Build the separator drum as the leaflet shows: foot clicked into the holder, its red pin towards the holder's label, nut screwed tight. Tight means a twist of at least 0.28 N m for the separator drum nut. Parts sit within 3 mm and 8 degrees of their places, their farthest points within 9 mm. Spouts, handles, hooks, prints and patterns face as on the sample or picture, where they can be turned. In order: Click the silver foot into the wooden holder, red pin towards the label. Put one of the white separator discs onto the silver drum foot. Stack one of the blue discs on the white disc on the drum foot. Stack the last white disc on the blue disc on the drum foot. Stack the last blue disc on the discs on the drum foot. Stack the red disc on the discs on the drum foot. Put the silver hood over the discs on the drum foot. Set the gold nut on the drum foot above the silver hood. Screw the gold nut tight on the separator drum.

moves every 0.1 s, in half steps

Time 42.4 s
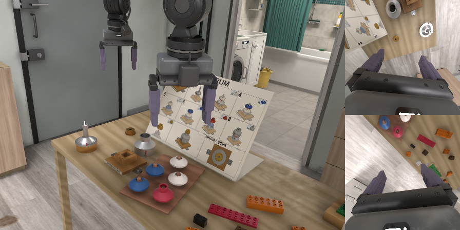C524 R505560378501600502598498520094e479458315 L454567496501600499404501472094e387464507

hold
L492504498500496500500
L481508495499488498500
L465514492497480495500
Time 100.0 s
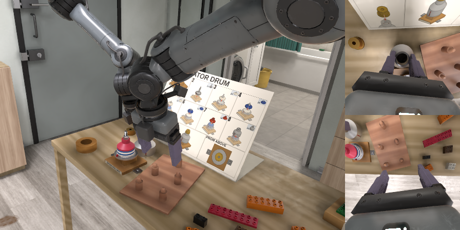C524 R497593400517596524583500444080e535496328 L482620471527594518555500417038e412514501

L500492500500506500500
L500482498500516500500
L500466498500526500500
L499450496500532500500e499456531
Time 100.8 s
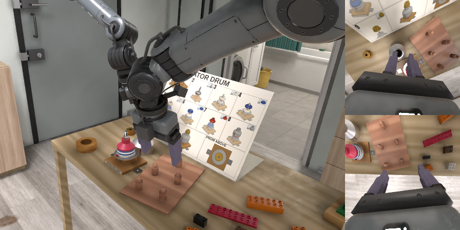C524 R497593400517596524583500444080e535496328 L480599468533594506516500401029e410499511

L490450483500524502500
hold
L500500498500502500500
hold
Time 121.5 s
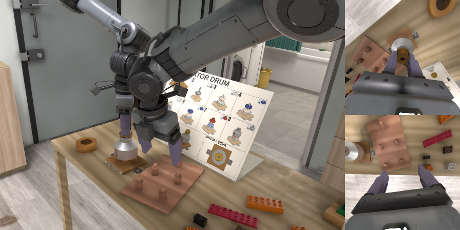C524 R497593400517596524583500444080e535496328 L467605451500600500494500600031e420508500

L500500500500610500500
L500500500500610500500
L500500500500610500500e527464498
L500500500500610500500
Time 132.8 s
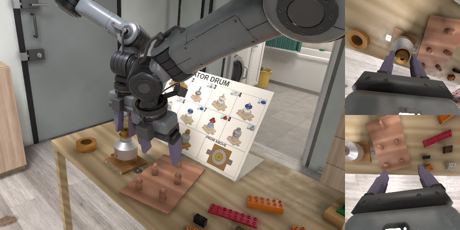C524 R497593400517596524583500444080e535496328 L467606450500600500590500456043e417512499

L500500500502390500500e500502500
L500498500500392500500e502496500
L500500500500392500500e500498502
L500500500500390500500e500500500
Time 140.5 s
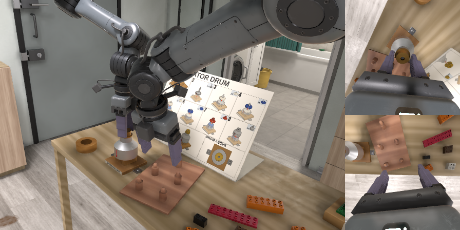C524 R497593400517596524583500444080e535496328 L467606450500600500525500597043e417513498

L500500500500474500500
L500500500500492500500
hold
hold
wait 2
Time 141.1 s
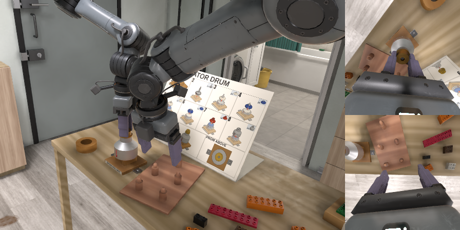C524 R497593400517596524583500444080e535496328 L467606451500600500514500599033e417513499

L500500500500542500500
L500500500500586500500e519472505
L500500498500600500500
L500500498500600500500
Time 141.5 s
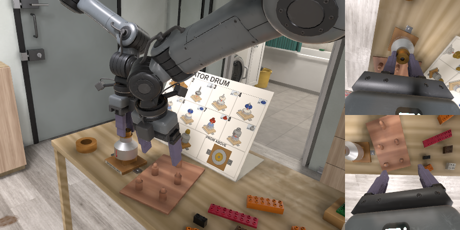C524 R497593400517596524583500444080e535496328 L467606451500600500560500580033e420508499

L500500498500600500500
L500500500500602500500e525468500
L500500500500602500500
L500500500500600500500
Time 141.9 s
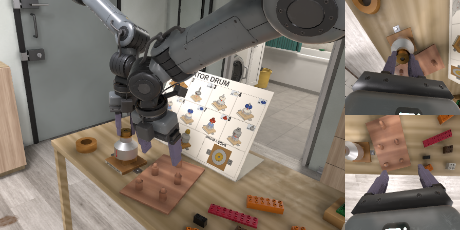C524 R497593400517596524583500444080e535496328 L467606451500600500599500515033e425501500

L500500498502600500500e528464494
L500500498502602500500
L500500498500602500500
L500500500500600500500
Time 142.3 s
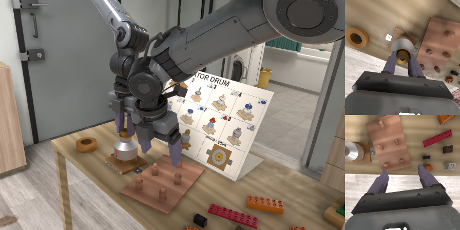C524 R496593400517596524583500444080e535496328 L467606451500600500582500442033e430494499

L500500500500600500500e528464486
L500500500500600500500e521472489
L500500500500600500500e510488494
L500500500500600500500e502498499
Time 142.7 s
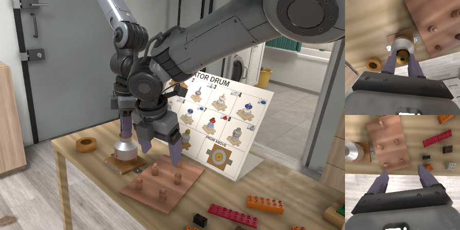C524 R497593400517596524583500444080e535496328 L467606451500600500519500402033e434488497

L500500500500602500500e495506503
L500500500500602500500e500500500
L500500500500600500500e502496499
L500500500500600500500e500500500
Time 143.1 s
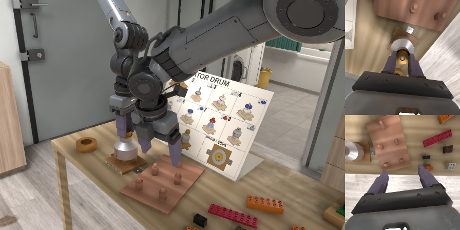C524 R497593400517596524583500444080e535496328 L467606451500600500446500416033e434488497

L500500500500600500500e500500500
L500500500500598500500e500500500
L500500500500578500500
L500500500500554498500e500500500
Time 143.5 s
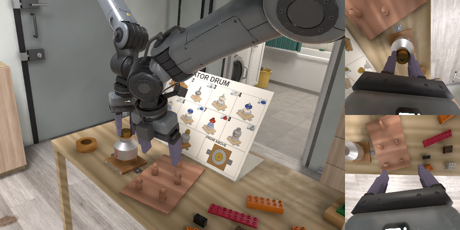C524 R496593400517596524583500444080e535496328 L467606451500600500405500470033e435488496

L500500500500544498500e495506503
L500500500500542500500
L500500500500542500500
L500500500500542500500
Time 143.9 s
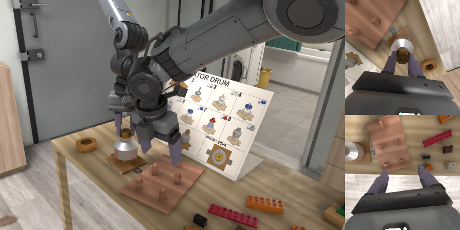C524 R497593400517596524583500444080e535496328 L467606451500600500400500502033e435487496

L500500500500544500500
L500500500500542500500
L500498498500534500500
L500498500500522500500
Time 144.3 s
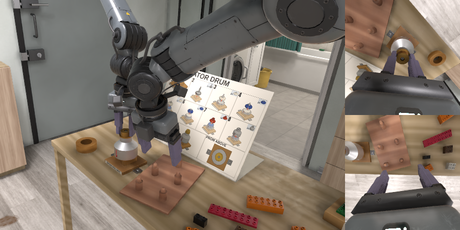C524 R496593400517596524583500444080e535496328 L467606451500600500405500530034e437484494

L500498500500516500500
L500498500500516500500
L500500500500516500500
L500500500500518500500
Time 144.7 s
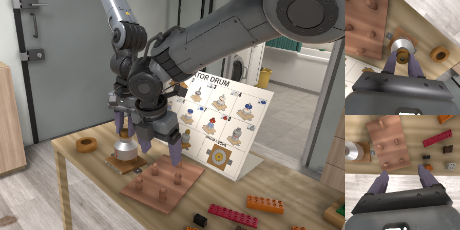C524 R496593400517596524583500444080e535496328 L467606451500600500409500541033e438483494

L500500500500528500500
L500500500500538500500
L502500500500542500500
L500498500500538500500
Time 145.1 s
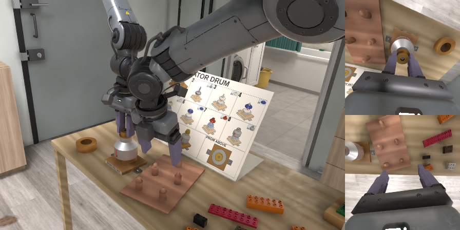C524 R497593400517596524583500444080e535496328 L467606451500600500419500559031e440481492

L500498500500526500500
L500500500500490500500
hold
hold
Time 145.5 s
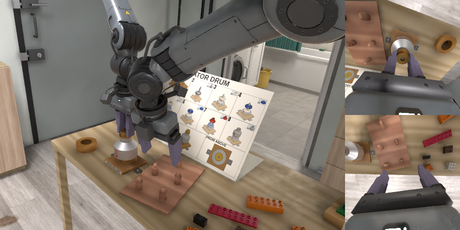C524 R496593400517596524583500444080e535496328 L467606451500600500422500563032e440481492

hold
hold
L500500500500506500500
L500500500500510500500
L500500500500510500500
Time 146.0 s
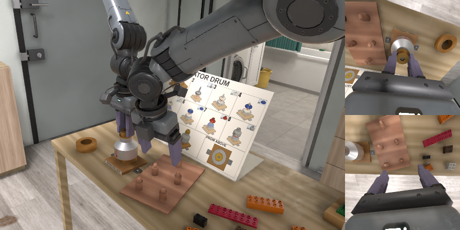C524 R497593400517596524583500444080e535496328 L467606451500600500424500565032e440480492

hold
hold
L500500500500502500528
L500500500500500500500
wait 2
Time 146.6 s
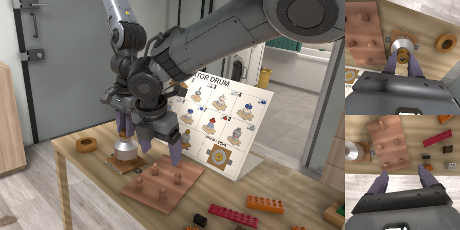C524 R497593400517596524583500444080e535496328 L467606451500600500424500565031e440480492

hold
hold
hold
hold
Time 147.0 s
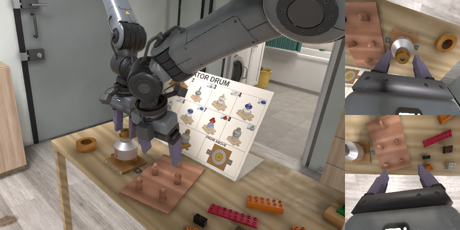C524 R497593400517596524583500444080e535496328 L467606451500600500424500565059e440480492

hold
L500490500
L498476500
L491454504
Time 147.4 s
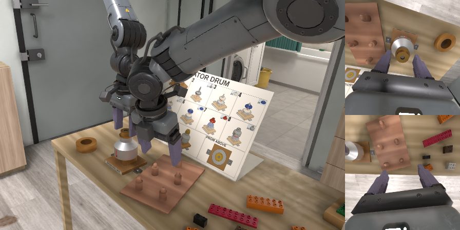C524 R497593400517596524583500444080e535496328 L467604451500600500424500565059e440478492

L478440505
L457436508
L438442512
L433454515
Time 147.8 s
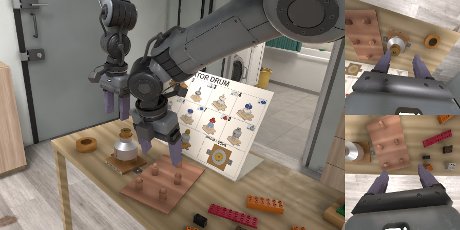C524 R497593400517596524583500444080e535496328 L458591453500600500424500565059e436467499

L435466514
L453480509
L472490506
L487496503
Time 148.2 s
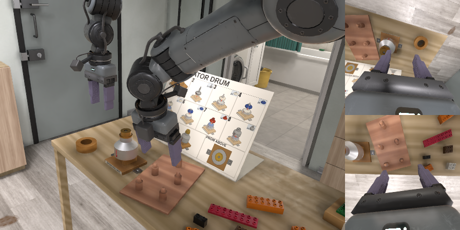C524 R496593400517596524583500444080e535496328 L447585455500600500424500565059e430463505

hold
L498500501
hold
L500500500
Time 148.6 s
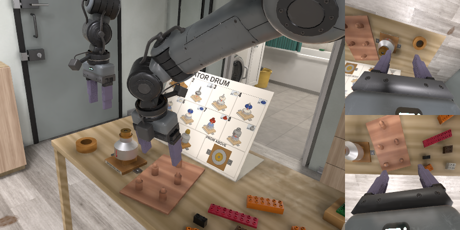C524 R497593400517596524583500444080e535496328 L446585455500600500424500565059e430463505

hold
hold
hold
hold
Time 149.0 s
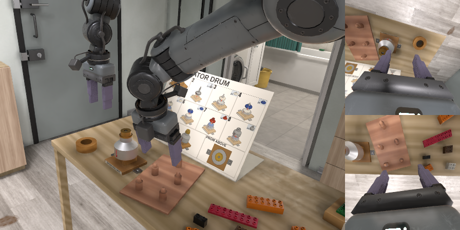C524 R497593400517596524583500444080e535496328 L447585455500600500424500565059e430463505

hold
hold
hold
hold
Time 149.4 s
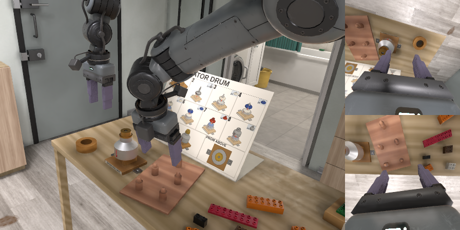C524 R497593400517596524583500444080e535496328 L447585455500600500424500565059e430463505

done
